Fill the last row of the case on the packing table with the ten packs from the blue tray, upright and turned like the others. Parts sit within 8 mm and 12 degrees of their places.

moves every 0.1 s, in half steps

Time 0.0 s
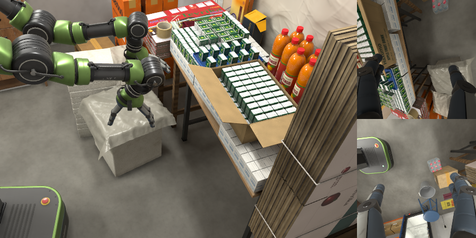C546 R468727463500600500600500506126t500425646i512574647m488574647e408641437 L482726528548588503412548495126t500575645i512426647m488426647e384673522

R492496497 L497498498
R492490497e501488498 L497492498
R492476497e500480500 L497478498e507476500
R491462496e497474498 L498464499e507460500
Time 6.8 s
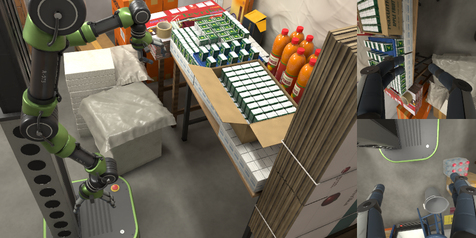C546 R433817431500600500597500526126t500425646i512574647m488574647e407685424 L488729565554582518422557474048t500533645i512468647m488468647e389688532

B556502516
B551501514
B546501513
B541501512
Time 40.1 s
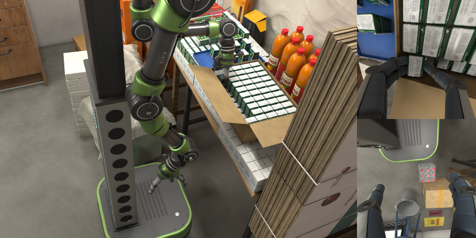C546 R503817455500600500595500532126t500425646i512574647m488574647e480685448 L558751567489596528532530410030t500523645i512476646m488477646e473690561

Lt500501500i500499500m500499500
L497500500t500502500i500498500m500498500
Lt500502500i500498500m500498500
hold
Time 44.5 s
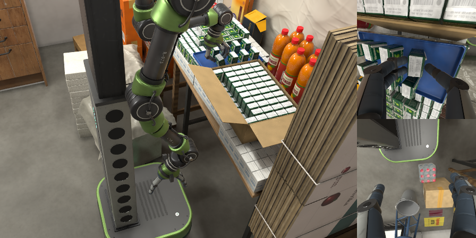C546 R503817455500600500595500532126t500425646i512574647m488574647e480685448 L560751597535593515414538465032t500525644i512475645m488475646e476690563

Lt500503501i500502501m500503501
Lt500500501i500499501m500500501
Lt500496499i500502499m500502499
Lt500491498i500505499m500506498
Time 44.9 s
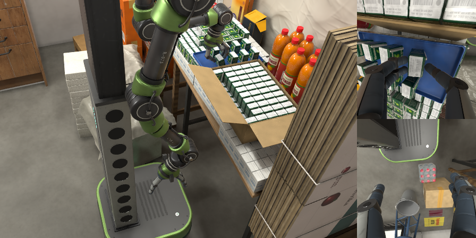C546 R503817455500600500595500532126t500425646i512574647m488574647e480685448 L560751597535593514414538465032t500525645i512476646m488476646e476690563

Li500506499
L497494500
L497472500504500492500t500493499i500506499m500507499
L496444498507498481500
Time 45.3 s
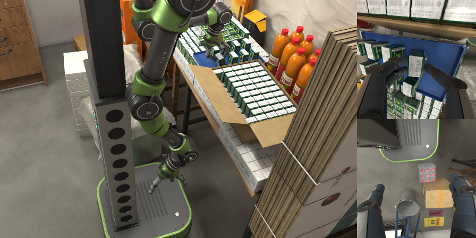C546 R503817455500600500595500532126t500425646i512574647m488574647e480685448 L560750597536592515415539465030t500523645i512477646m488477646e475690562

L495412491508490472500t500493498
L495396481504480468500m500506498
L496420467492466475500
L500458456480454485500
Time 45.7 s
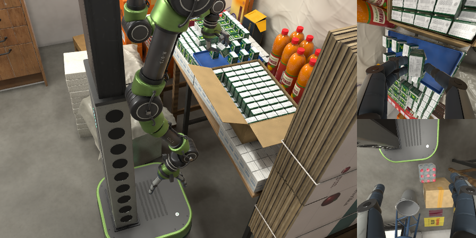C546 R502817455500600500595500532126t500425646i512574647m488574647e480685448 L559733593549584522429553453030t500523645i512477646m488477646e466690558

L503488451471446496500
L503498451467444501500
L501500452465444506500
L501498452465444511500
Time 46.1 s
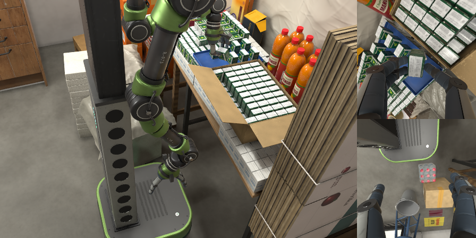C546 R503817455500600500595500532126t500425646i512574647m488574647e480685448 L560732585540589521451540422030t500523645i512477646m488477646e465690559

L501498452464446517500
L501496455467446520500
L502498456468446521500
L502498456471446524500
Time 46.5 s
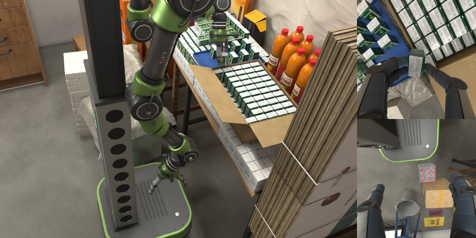C546 R503817455500600500595500532126t500425646i512574647m488574647e480685448 L560732576523597513478518404030t500523645i512477646m488477646e470690560

L504498455474444525500
L501500455475444526500
L500502453477442519500
L500504453479442515500
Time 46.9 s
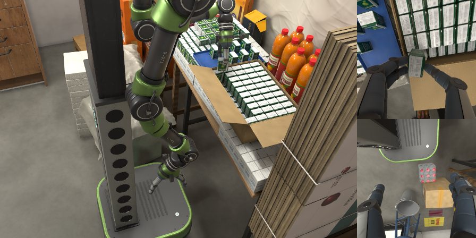C546 R503817455500600500595500532126t500425646i512574647m488574647e480685448 L560733567505600502512502401030t500523645i512477646m488477646e473690561

L498506460483450511500
L498504470488462507500
L499502483493478504500
hold
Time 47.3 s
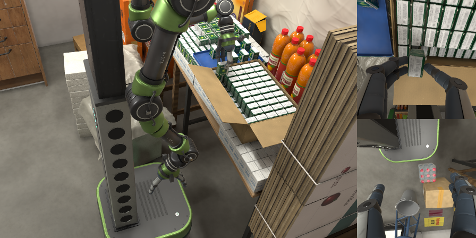C546 R503817455500600500595500532126t500425646i512574647m488574647e480685448 L560734562501600496533496406030t500523645i512477646m488477646e471690561

L499498498499498498500
hold
hold
L497504497511502501500
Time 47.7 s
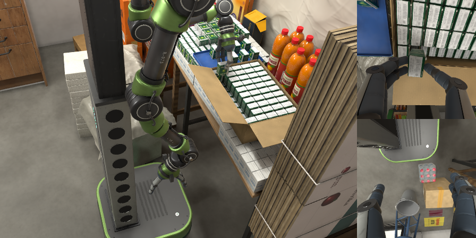C546 R503817455500600500595500532126t500425646i512574647m488574647e480685448 L560733562501600496534496406030t500523645i512477646m488477646e471690561

L499512493520502502500
L501532492521502503500
L502550490517500504500
L502564490521500506500
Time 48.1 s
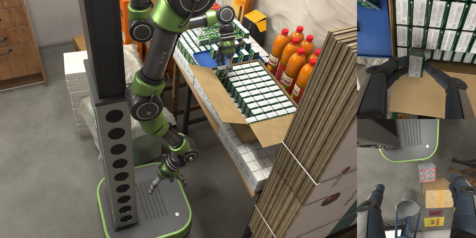C546 R503817455500600500595500532126t500425646i512574647m488574647e480685448 L560740561499600508533508406030t500523645i512477646m488477646e470690561

L504566486526500509500
L504556486529500510500
L504540486529500510500
L502524490521500506500
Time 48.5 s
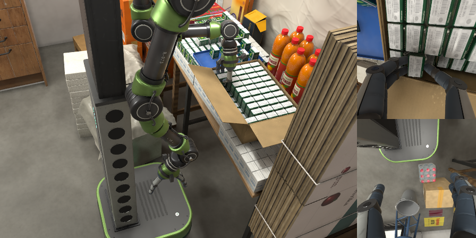C546 R503817455500600500595500532126t500425646i512574647m488574647e480685448 L561750559492596526532527409030t500523645i512477646m488477646e473690561

L500514494514500504500t500495499i500505499m500504499
Lt500498500i500502500m500501500
Lt500501500i500499500m500499500
Lt500502500i500498500m500498500
Lt500502500i500498500m500498500
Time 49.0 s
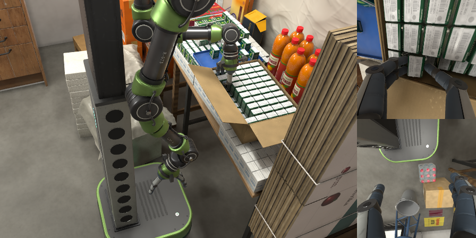C546 R503817455500600500595500532126t500425646i512574647m488574647e480685448 L561751559491595530531531410033t500525645i512475647m488476647e475690561

hold
L499498498t500501500
L499490498m500499500
L497478500t500503500i500496500m500496500
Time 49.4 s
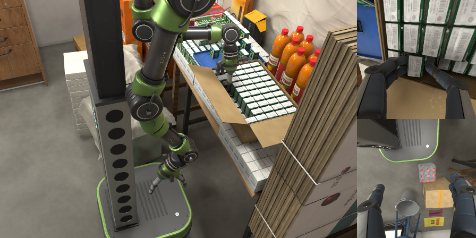C546 R503817455500600500595500532126t500425646i512574647m488574647e480685448 L561751559491595530531531410035t500526645i512474647m488474647e474690561

L497452503500502500500t500506500i500494500m500493500
L498434510500508500500m500495500
L494438534503526497500t500504500m500497500
L491460560506546498500
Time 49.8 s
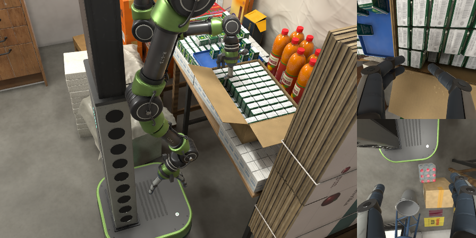C546 R503817455500600500595500532126t500425646i512574647m488574647e480685448 L561741561494595530526531409046t500532645i512469647m488469647e474690561

L488482578509560498500
L487494584509564498500
L487498587509564498500
L487498587509564498500
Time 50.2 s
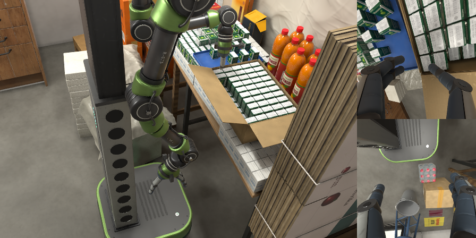C546 R503817455500600500595500532126t500425646i512574647m488574647e480685448 L559739576508593535491535407047t500533645i512468647m488468647e472690561

L488500586510564497500
L487500584510564494500
L489500583514564491500
L487500581515564490500
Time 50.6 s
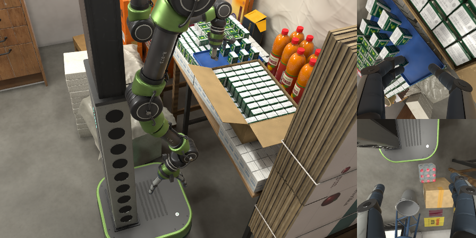C546 R503817455500600500595500532126t500425646i512574647m488574647e480685448 L558739592526591533457542420048t500533645i512468647m488468647e470690560

L489500583515564493500
L487502584513564494500
L488506586512564498500
L490512584508562504500
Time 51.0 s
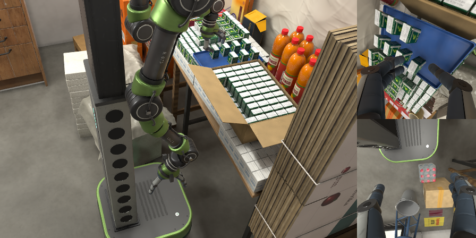C546 R502817455500600500595500532126t500425646i512574647m488574647e480685448 L556739607542587526432549446048t500533645i512468647m488468647e470690560

L493514569506552508500
L493512550504538507500
L496508527501522504500
hold
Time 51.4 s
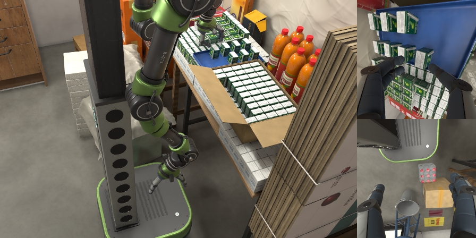C546 R503817455500600500595500532126t500425646i512574647m488574647e480685448 L555742617544588517418547467048t500533645i512468647m488468647e475690563

hold
hold
hold
hold
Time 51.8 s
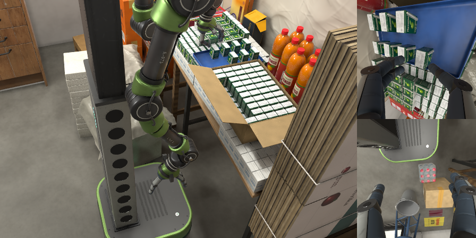C546 R503817455500600500595500532126t500425646i512574647m488574647e480685448 L555742617544588516418547468048t500533645i512468647m488468647e475690563

hold
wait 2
L503524500498500507500
L504550502496500514500
L505560503496500517500
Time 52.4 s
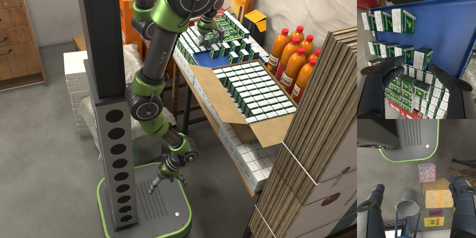C546 R502817455500600500595500532126t500425646i512574647m488574647e480685448 L555744617542589516417545468048t500533645i512468647m488468647e477690564

L505554503496500514500
L501538502
L499522498
L491504495
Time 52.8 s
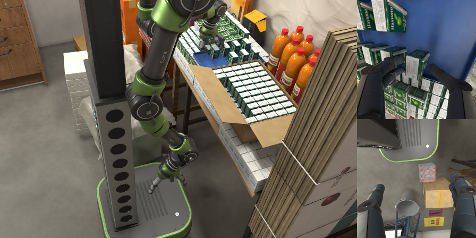C546 R503817455500600500595500532126t500425646i512574647m488574647e480685448 L556754618535593514414538467048t500533645i512468647m488468647e481689567

L486492493i500501500
L484486493t500497500i500503500m500503500
L485486494i500504500
L486486496t500498500i500502500
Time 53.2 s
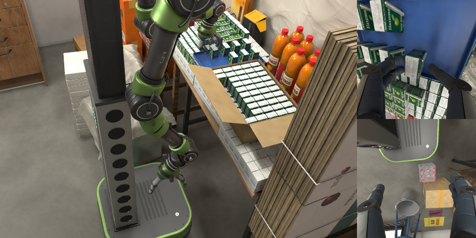C546 R503817455500600500595500532126t500425646i512574647m488574647e480685448 L554752617535592514414538467044t500531645i512470647m488470647e479690565

L486488496t500494499i500505499m500505499
Lt500492498i500507498m500507498
L495496497t500496501i500505500m500505500
Lt500498502i500504501m500503501
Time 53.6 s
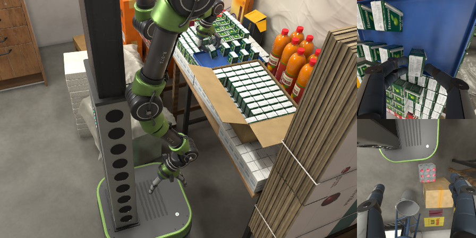C546 R503817455500600500595500532126t500425646i512574647m488574647e480685448 L552751616535593514414538467033t500525644i512476646m488475646e477690565

Lt500501501i500499501m500499501
Lt500497499i500501500m500501500
Lt500494497i500504498m500504498
Lt500493497i500505498m500505498
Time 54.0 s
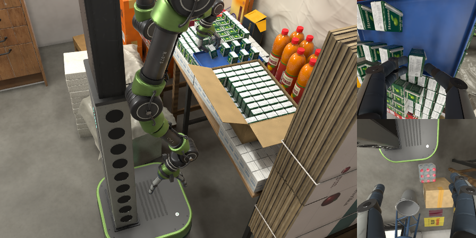C546 R503817455500600500595500532126t500425646i512574647m488574647e480685448 L552751616535593514414538467031t500524645i512476647m488476646e477690564

L499494498t500493498i500507498m500507498
L499468498506500492500
L497438497510498484500m500506499
L499410483512490474500
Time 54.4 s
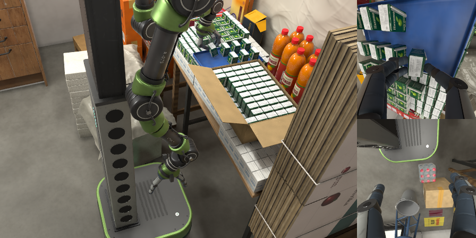C546 R503817455500600500595500532126t500425646i512574647m488574647e480685448 L552746616539591517415542468030t500524644i512477646m488477646e475690563

L500400466511478470500
L505424441498464473500
L511460420483452480500
L516488411470444489500
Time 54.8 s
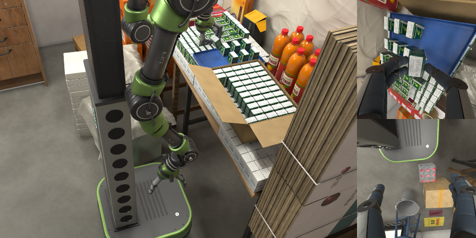C546 R502817455500600500595500532126t500425646i512574647m488574647e480685448 L553732607549583526431555453030t500524644i512477646m488477646e466690557

L518498409464444494500
L516500413460444499500
L517500415460446505500
L517498418461446512500
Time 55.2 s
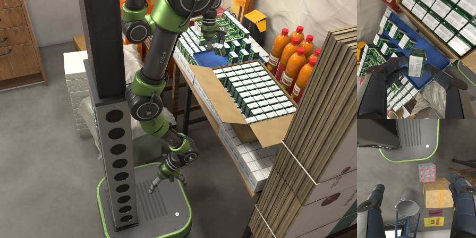C546 R503817455500600500595500532126t500425646i512574647m488574647e480685448 L556732591541588523455541421030t500524644i512477646m488477646e464689557

L517498418460448518500
L517498418461446522500
L518498419465446524500
L518500419469444526500
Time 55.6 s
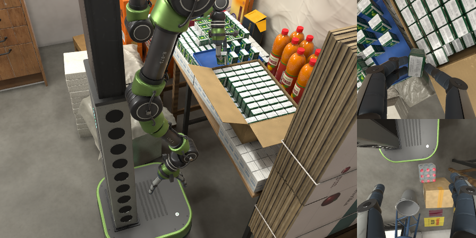C546 R503817455500600500595500532126t500425646i512574647m488574647e480685448 L559732576523597512482517403030t500524644i512477646m488477646e469690560

L517502418472444526500
L516502416474442525500
L514502417477442522500
L512504430482450515500
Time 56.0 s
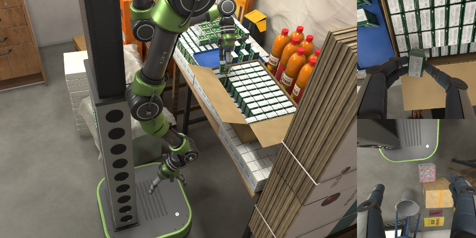C546 R503817455500600500595500532126t500425646i512574647m488574647e480685448 L562733561505600501516501401030t500524644i512477646m488477646e473690561

L507504447488462507500
L503502469493478504500
hold
hold
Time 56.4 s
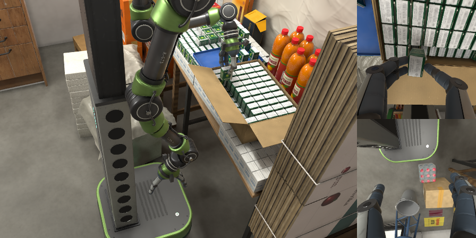C546 R503817455500600500595500532126t500425646i512574647m488574647e480685448 L563733554500600496533496406030t500524644i512477646m488477646e472690561

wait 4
L498500501
hold
hold
hold
L499504498510498502500
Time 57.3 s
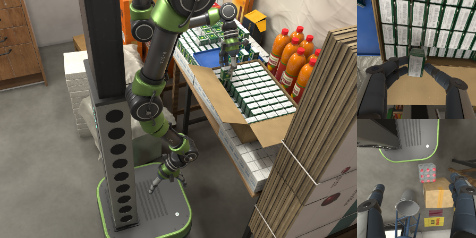C546 R503817455500600500595500532126t500425646i512574647m488574647e480685448 L563734554501600496533496406030t500524644i512477646m488477646e472690561

L499512496519498507500
L499530493522498508500
L501550492519500507500
L503564487519500507500
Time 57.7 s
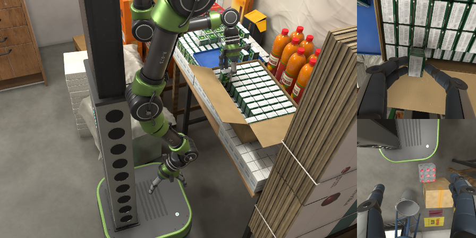C546 R503817455500600500595500532126t500425646i512574647m488574647e480685448 L563739553496600507534508406030t500524644i512477646m488477646e474690561

L504566486526500509500
L506554485529500510500
L504540486529500510500
L501526489521500506500
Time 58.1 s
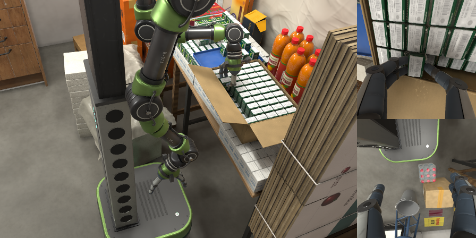C546 R503817455500600500595500532126t500425646i512574647m488574647e480685448 L564749551490597524533526409030t500524644i512477646m488477646e478690561

L499514493514500504500t500495499i500504499m500504499
Lt500498500i500501500m500502500
Lt500501500i500499500m500499500
L498500501t500502500i500498500m500498500
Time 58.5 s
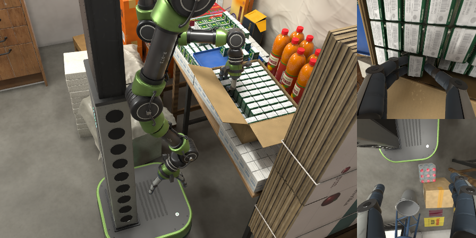C546 R503817455500600500595500532126t500425646i512574647m488574647e480685448 L564751550488595530532532411031t500524645i512476646m488476646e480690560

hold
hold
L499498498
L499490498
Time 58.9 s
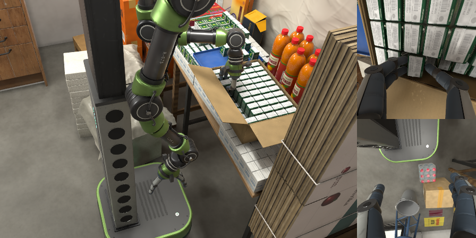C546 R503817455500600500595500532126t500425646i512574647m488574647e480685448 L564751551488595530532532411034t500526645i512475646m488475646e480690560

L497478500t500503500i500496500m500496500
L500452503500502500500t500506500i500494500m500494500
L499434508500506500500i500494500
L506438532503526497500t500504500
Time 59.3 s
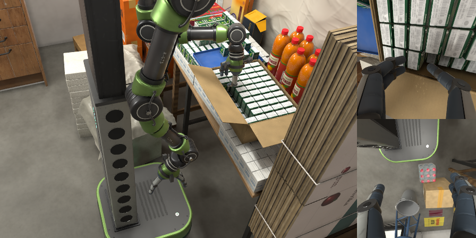C546 R503817455500600500595500532126t500425646i512574647m488574647e480685448 L564746551489595530532532411042t500530645i512471646m488471646e480690560

L509458555506546498500m500498500
L514480572506560498500
L515492577506564498500t500501501
L516500578507564496500
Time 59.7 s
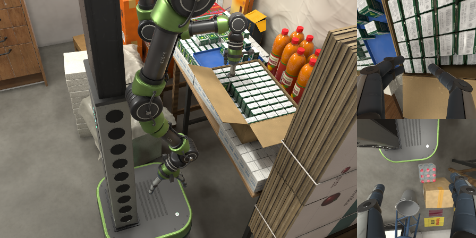C546 R503817455500600500595500532126t500425646i512574647m488574647e480685448 L567739562501594534501534406048t500533645i512468646m488468646e480690561

L514500579507564496500
L514500579507566496500
L514498579509566495500
L515500577509566495500
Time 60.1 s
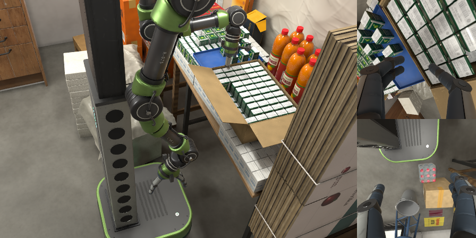C546 R503817455500600500595500532126t500425646i512574647m488574647e480685448 L570739577518592534465539415048t500533646i512468646m488468646e481689562

L515500577509564492500
L515500577509564492500
L514502579510564494500
L516506578510564497500
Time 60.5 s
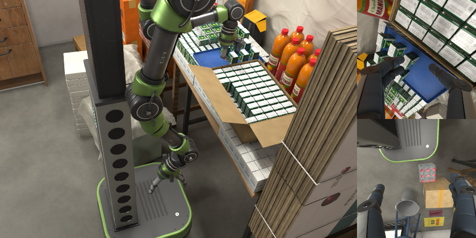C546 R503817455500600500595500532126t500425646i512574647m488574647e480685448 L574739591535589528437545437048t500533646i512468646m488468646e482689564

L515512577509562498500
L513514562506552500500
L509512548504540502500
L506506526
